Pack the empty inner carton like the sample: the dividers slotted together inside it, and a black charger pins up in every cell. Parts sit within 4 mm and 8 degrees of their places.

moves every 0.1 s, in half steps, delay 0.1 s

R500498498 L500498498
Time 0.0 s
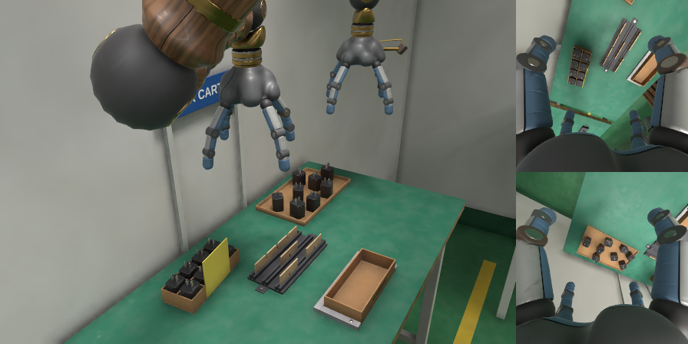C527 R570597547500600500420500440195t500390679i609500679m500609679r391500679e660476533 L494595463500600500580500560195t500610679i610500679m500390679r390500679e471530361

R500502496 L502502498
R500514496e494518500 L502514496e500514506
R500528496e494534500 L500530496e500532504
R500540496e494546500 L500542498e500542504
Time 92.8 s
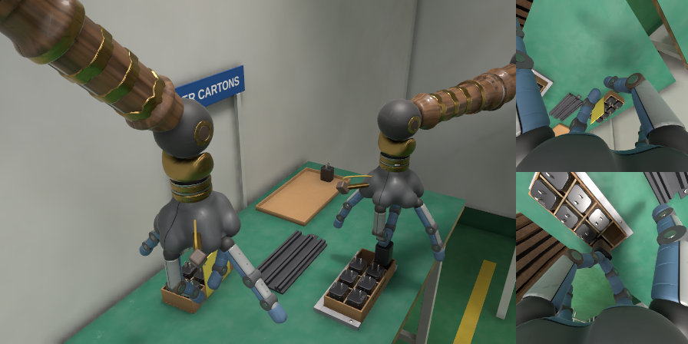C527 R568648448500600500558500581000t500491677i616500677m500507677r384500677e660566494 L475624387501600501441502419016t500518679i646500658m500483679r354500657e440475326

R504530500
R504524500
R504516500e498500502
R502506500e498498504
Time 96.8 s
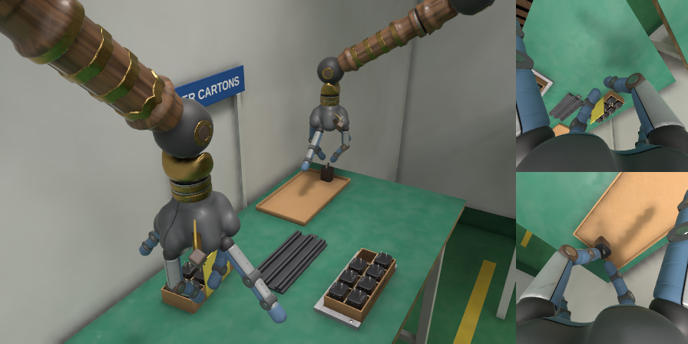C527 R554651569500600499420501560018t500481679i646500658m500519679r356500659e632526525 L474624387501600501441502419016t500518679i646500658m500483679r354500657e440475325

R504498498502500500500
R502500498t500502500m500498500
R500512498t500504500m500496500
R500524498t500504500m500496500
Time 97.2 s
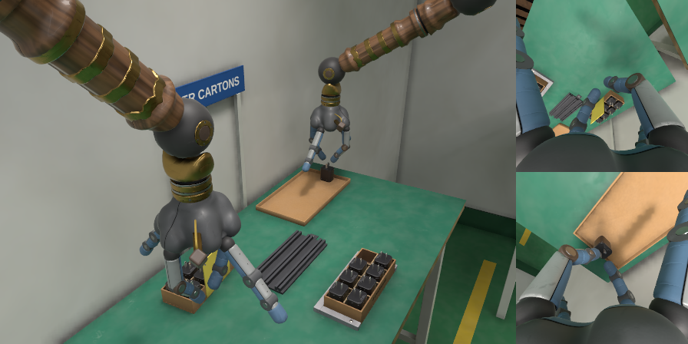C527 R554651569500600500420500560017t500482679i646500658m500519679r356500659e632526525 L475624386501600501441502419016t500518679i646500658m500483679r354500657e440475325

R502524498500502500500t500504500m500495500
R504518498t500504500m500495500
Rt500504500m500495500
R502500498t500505500m500495500
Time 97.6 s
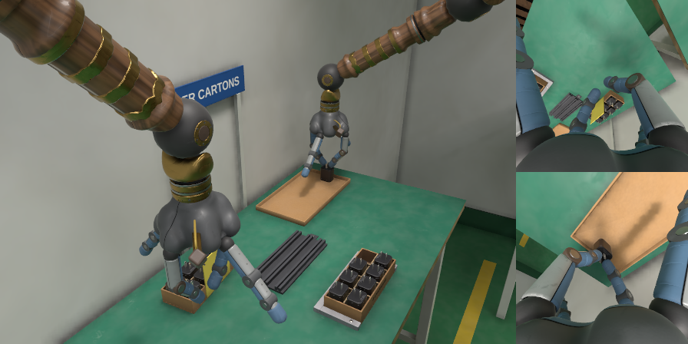C527 R554656569500600500420500561007t500487679i646500658m500513679r356500659e629529523 L474624387501600501441502419016t500518679i646500658m500483679r354500657e440475325

Rt500505500m500495500
R502492498t500501500m500498499
R502466498t500505496i499500501m500491494r500500499
R502436498500502500500t500510493i495500504m500483489r504500503e517458523
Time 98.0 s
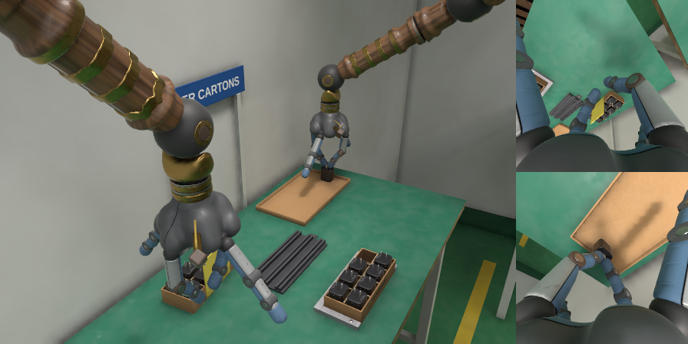C527 R554656569500600500420500560000t500490680i646500658m500510680r356500659e630529523 L475624386501600501441502419016t500518679i646500658m500483679r354500657e440475325

R504424492500510500500t500514491i491500508m500480487r507500506
R505430476500520500500t500513492r507500505
R506452446500530500500i492500506r506500504
R507472418498534500500i492500506r505500503e530486507
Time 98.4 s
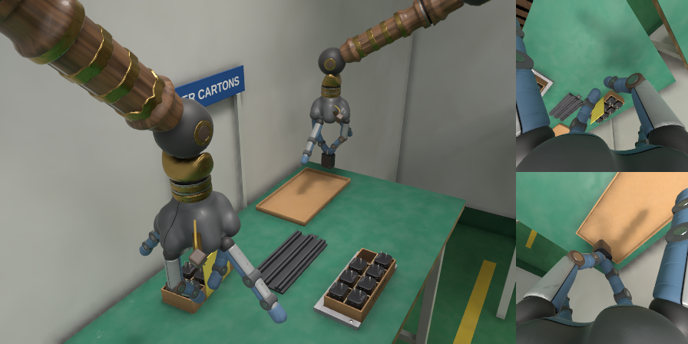C527 R554642567500600501425499567000t500492678i639500664m499508678r364500666e637519529 L475624387501600501441502419016t500518679i646500658m500483679r354500657e440475325

R506490400498536500500i492500506r508500505e524496503
R508496396498536500500i492500505r508500505e522504499
R508500394498536500500i497500502r508500505e518510497
R508498396498536500500
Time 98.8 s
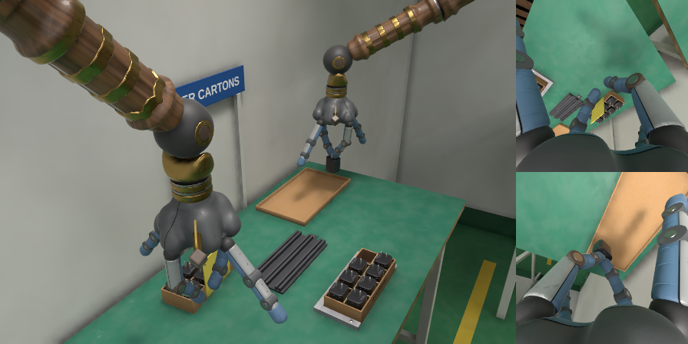C527 R555639546500600501446499584000t500492678i629500671m499508678r373500672e645517530 L475624387501600501441502419016t500518679i646500658m500483679r354500657e440475325

R508500394498536500500i498500501r504500502
R508500394498536500500e508524490
R508500394498536500500
R506498396500536500500t500513492i497500501r502500501
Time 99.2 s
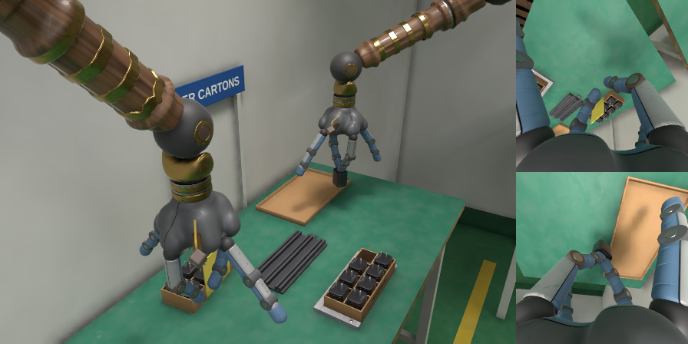C527 R556639523500600501471499596000t500492678i626500673m499508678r379500675e649521528 L475624387501600501441502419016t500518679i646500658m500483679r354500657e440475326

R508500396500536500500
R508500396498536500500i497500502r502500501e499540480
R508500394498536500500i495500502e495542478
R508500394500536500500e495550474
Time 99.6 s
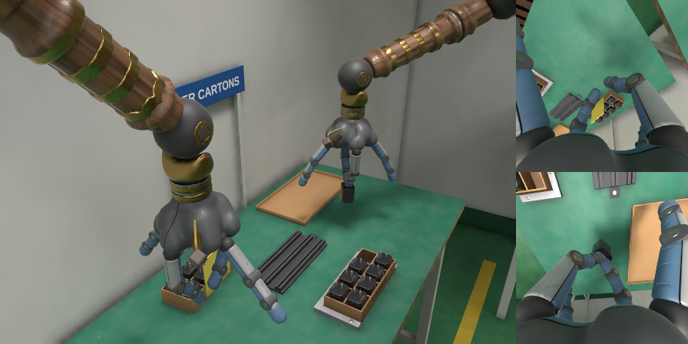C527 R557638501500600500499500600000t500492678i623500674m499508678r380500676e651530524 L475624387501600501441502419016t500518679i646500658m500483679r354500657e440475326

R508500396500536500500i498500501m501482489r501500500e493554470
R508498396498536500500i497500501e491556466
R508498396498534500500e489558462
R508502396500534500500r503500501e488562458
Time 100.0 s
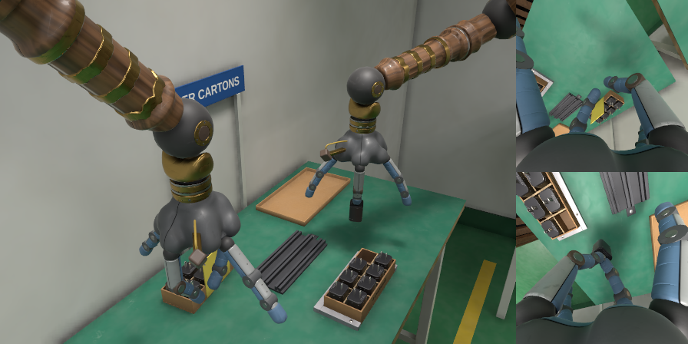C527 R558638477500600500526500596000t500492678i619500676m500508678r382500676e651541518 L474624387501600501441502419016t500518679i646500658m500483679r354500657e440475326

R508510404500536500500e488562452
R507520418500534500500e494562448
R506534448500526500500e508562442
R505542476500520500500e520556443
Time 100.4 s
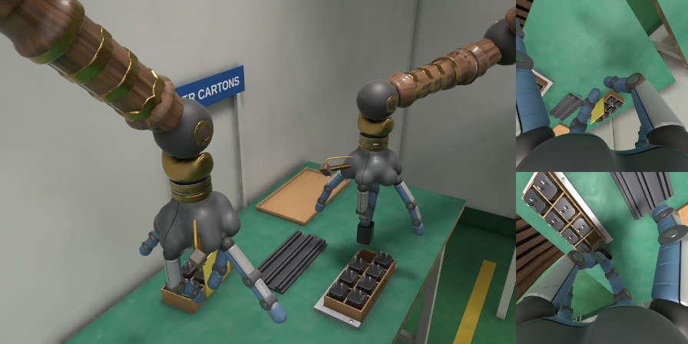C527 R559641457500600500551500586000t500492678i615500677m500508678r384500677e649555507 L474624386501600501441502419016t500518679i646500658m500483679r354500657e440475326

R502526492t500511493m500485490e515534463
R502508500t500509494m500487492e504512488
Rt500508495i499500500m500490493e498500500
Rt500505497m500494496
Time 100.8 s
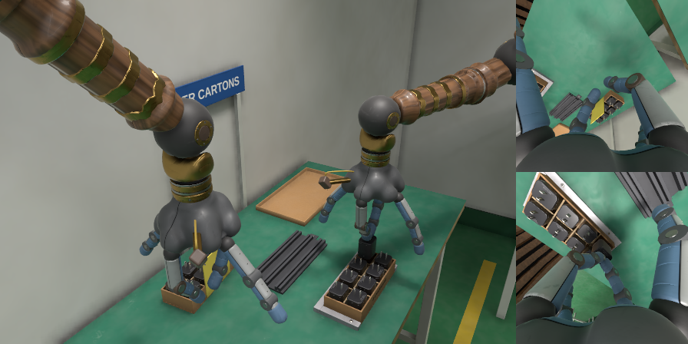C527 R559647454500600500559500581000t500492678i615500677m500508678r385500677e652563499 L475624387501600501441502419016t500518679i646500658m500483679r354500657e440475326

R502500498
R504514498i501500500e509516480
R504528500e517528465
R504534502e511524472
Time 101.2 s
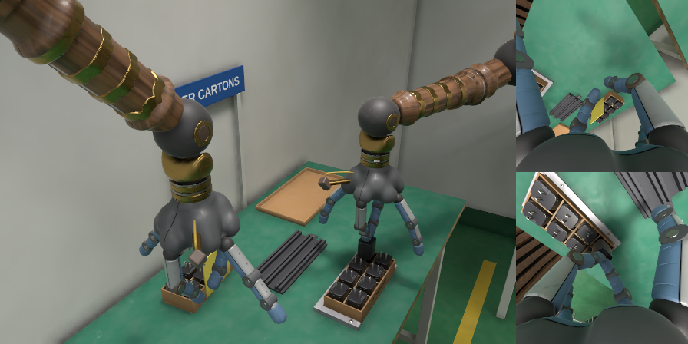C527 R559648454500600500558500581000t500491678i615500677m500509678r385500677e653564497 L474624387501600501441502419016t500518679i646500658m500483679r354500657e440475326

R504532500500498500500t500506496m501491495
R502526500t500505497m501492496
R502516500
Rm500493496
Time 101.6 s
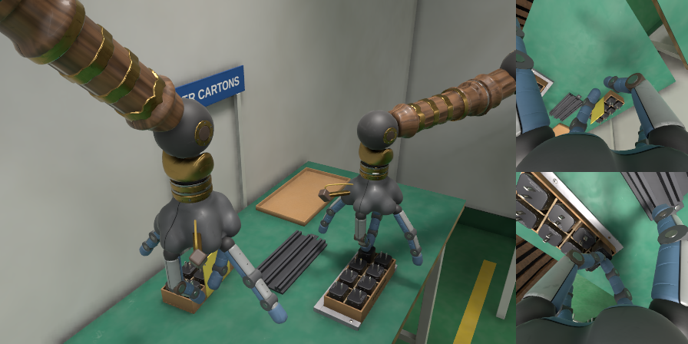C527 R559655454500600500558500582000t500491678i616500677m500509678r385500677e654567493 L475624386501600501441502419016t500518679i646500658m500483679r354500657e440475326

R502500498
hold
hold
R504502500t500504498m500494497
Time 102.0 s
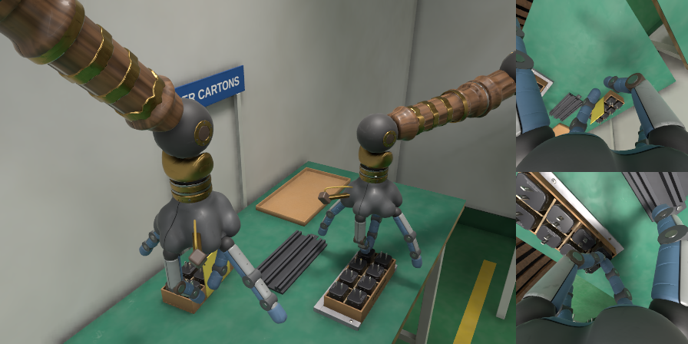C527 R559656454500600500558500582000t500491678i616500677m500509678r385500677e654568493 L475624387501600501441502419016t500518679i646500658m500483679r354500657e440475326

R504504500t500501499m500498499
R502502500t500499500m500501500
Rt500499500m500501500
Rt500498500m500502500
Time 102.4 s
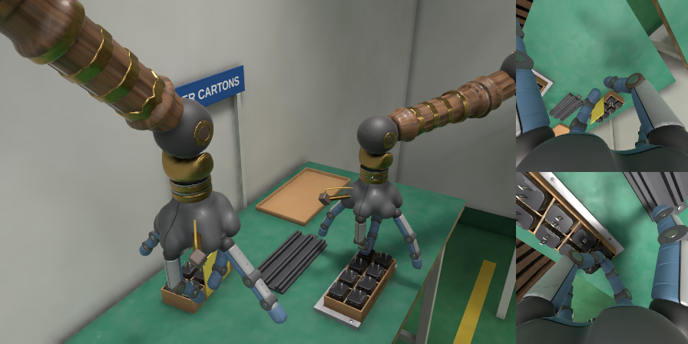C527 R559657454500600500558500582000t500490678i616500677m500509678r385500677e654568493 L475624387501600501441502419016t500518679i646500658m500483679r354500657e440475326

R502492500t500498500m500503500
R502462500t500494500i506500497m500507500r494500497
R504432500t500489500i516500491m500511500r484500491
R512418504i520500488r480500488e507480522
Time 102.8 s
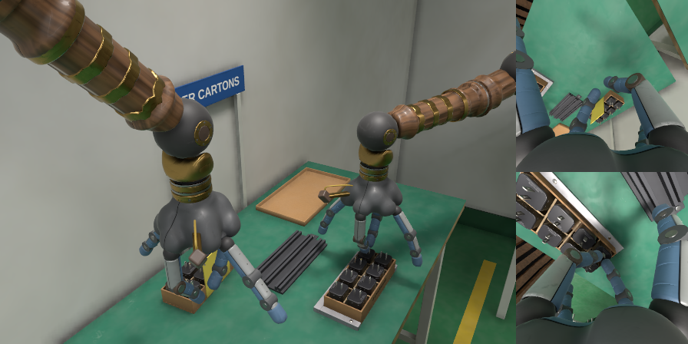C527 R559653454500600500558500582006t500487678i617500677m500513678r384500677e655567493 L474624387501600501441502419016t500518679i646500658m500483679r354500657e440475326

R522416513i520500487m500507501r480500488e515474527
R539424523t500498501i515500489r484500489e533470529
R557436534e551466530
R570450543i506500495r496500496e569458529
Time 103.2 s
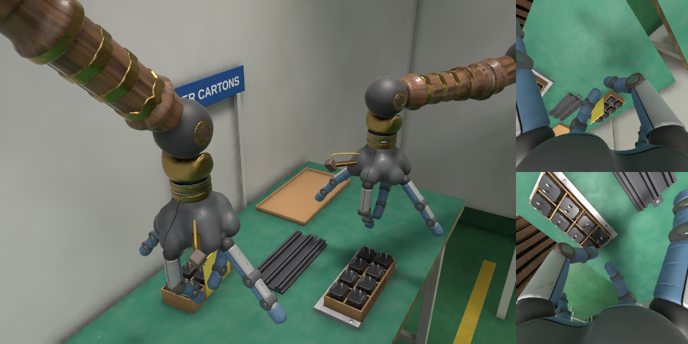C527 R564636457500600500558500582025t500477678i640500662m500522679r359500662e659562499 L474624386501600501441502419016t500518679i646500658m500483679r354500657e440475326

R578464549r497500497e579452525
R582476551r496500496e585448521
R582486551r497500497e585448515
R572492545r495500496e574454509
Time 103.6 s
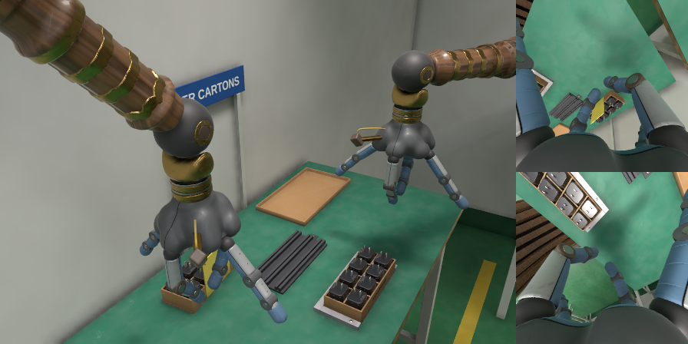C527 R579627467499600500558500582026t500477679i645500658m500523679r358500661e677552504 L475624387501600501441502419016t500518679i646500658m500483679r354500657e440475326

R555496534r497500497e556464504
R531498517r495500496
hold
hold
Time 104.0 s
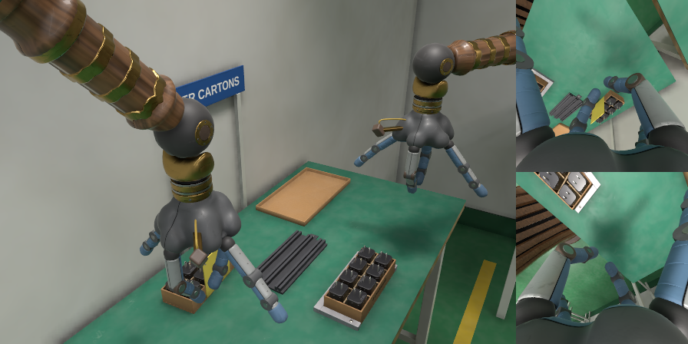C527 R591626474500600500558500582026t500477679i645500658m500523679r357500661e690544505 L475624387501600501441502419016t500518679i646500658m500483679r354500657e440475326

Rr499500499
hold
hold
hold
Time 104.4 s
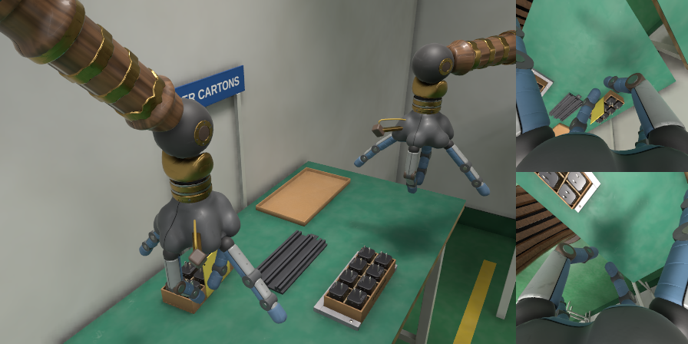C527 R591626474500600500558500582026t500477679i645500658m500523679r354500657e690544505 L474624387501600501441502419016t500518679i646500658m500483679r354500657e440475326

hold
hold
hold
hold
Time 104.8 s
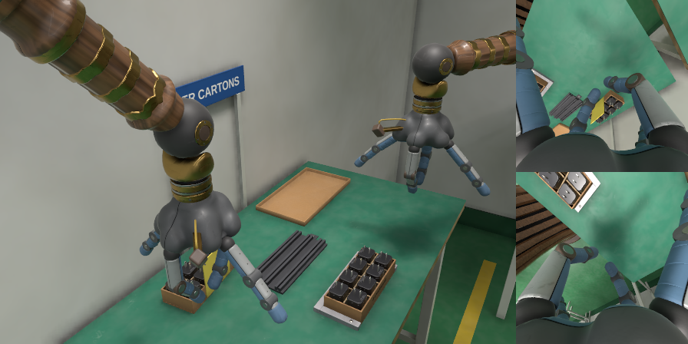C527 R591626474500600500558500582026t500477679i645500658m500523679r354500657e690544505 L475624387501600501441502419016t500518679i646500658m500483679r354500657e440475326

hold
hold
hold
hold
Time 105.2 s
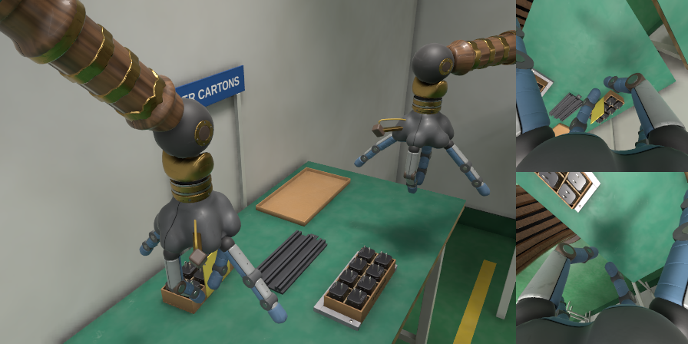C527 R591626474500600500558500582026t500477679i645500658m500523679r354500657e690544505 L475624387501600501441502419016t500518679i646500658m500483679r354500657e440475326

done
